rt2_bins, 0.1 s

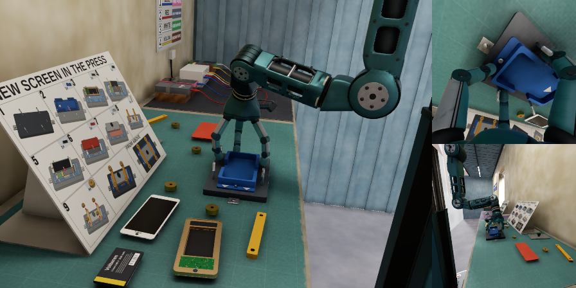R 338 -125 37, 3 8 -100, -11 99 7, 83, tips 0 -25 154, 66 38 152, -41 24 153. Base. Camera 264 747 408, 14 -92 -37, -98 -17 5

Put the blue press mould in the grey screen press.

0 128 128 128 128 128 128 104 128 128 128 127 127 128 131 127 128 128 128 128
